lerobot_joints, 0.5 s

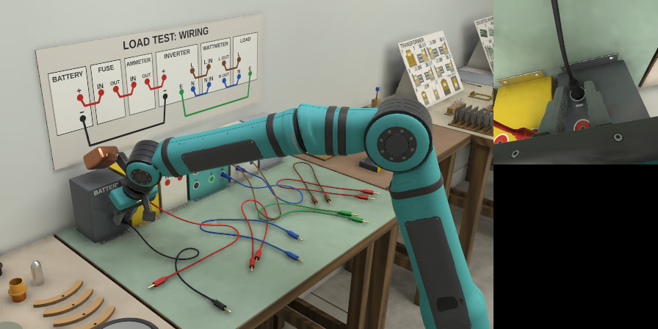R joints -9 16 93 -21 42 38, 909 81 53, 52 -16 -84, 30 96 0, 24. Camera 106 1005 742, 40 -82 -42, -90 -44 0
{"j1.pos": -9.0, "j2.pos": 15.7, "j3.pos": 93.2, "j4.pos": -20.6, "j5.pos": 42.5, "j6.pos": 38.0, "grip.pos": 22}

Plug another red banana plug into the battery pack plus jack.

{"j1.pos": -9.7, "j2.pos": 8.9, "j3.pos": 94.0, "j4.pos": -9.7, "j5.pos": 46.0, "j6.pos": 17.4, "grip.pos": 22}
